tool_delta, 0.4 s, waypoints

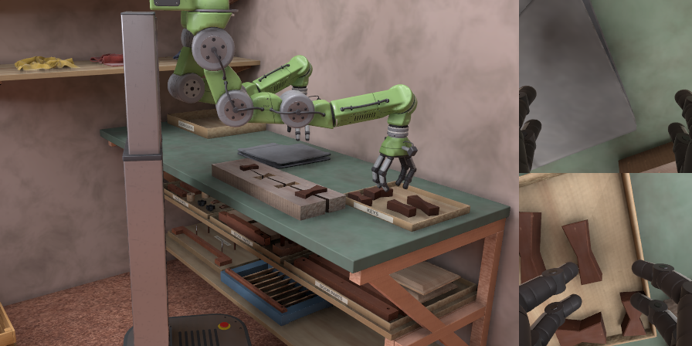R 406 509 1565, -1 100 0, -93 -1 -38, 50, tips 18 -33 146, 18 33 147, -18 33 147, -18 -33 147. L 156 477 2092, 0 100 0, 17 0 -99, 126, tips 18 74 147, 18 -74 147, -18 -74 147, -18 74 147. Base. Camera 1425, 0 29 96, 100 -1 0

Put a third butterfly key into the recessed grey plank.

R518473527501501477501t500501500i500500500m500500500r500500500 L500500500 B500500500
